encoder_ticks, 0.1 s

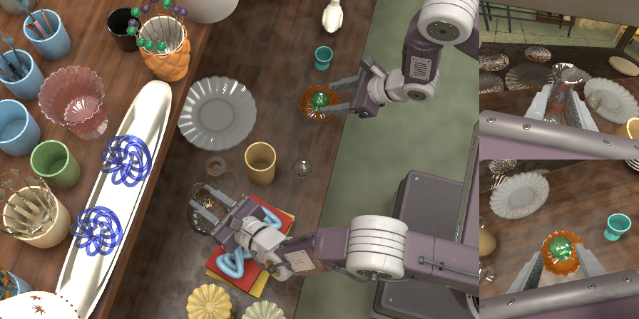R joints 4 52 138 0 -52 0, 468 -214 89, 66 -4 -75, -6 -100 0, 57. L joints 6 63 91 -43 -43 19, 680 129 157, 81 -39 -44, -43 -90 0, 34. Torso joints 340. Camera 441 461 1446, 14 -32 -94, -96 -28 -4
2093,2636,3623,2044,1458,2049,57,2117,2769,3082,1554,1555,2268,34,340

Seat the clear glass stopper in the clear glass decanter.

2062,2563,3693,2040,1480,2049,64,2117,2769,3083,1554,1555,2269,24,340
